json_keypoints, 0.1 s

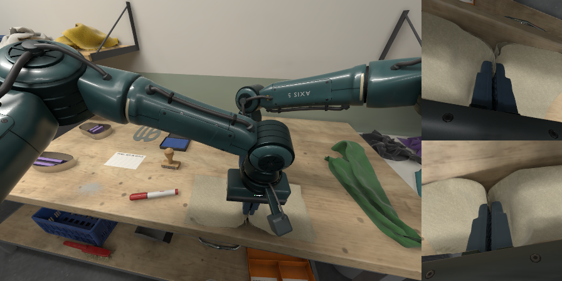R 482 -97 721, -15 1 -99, -6 -100 0, 3. L 358 -88 720, 16 0 -99, 8 100 1, 3. Base. Head 0 34. Camera 118 0 1075, 83 0 -56, 0 -100 0
{"right": {"points": [500.4, -97.5, 839.5, 482.8, -85.3, 720.8, 481.4, -108.1, 720.9]}, "left": {"points": [338.0, -87.3, 838.0, 358.6, -76.5, 719.8, 356.7, -99.2, 719.5]}, "base": [0.0, 0.0, 0.000], "head": [0.000, 0.599]}

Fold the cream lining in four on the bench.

{"right": {"points": [500.3, -82.8, 855.5, 483.0, -69.1, 736.8, 481.2, -94.5, 736.9]}, "left": {"points": [339.2, -72.6, 854.1, 359.5, -62.8, 735.8, 357.8, -82.9, 735.5]}, "base": [0.0, -0.1, 0.000]}
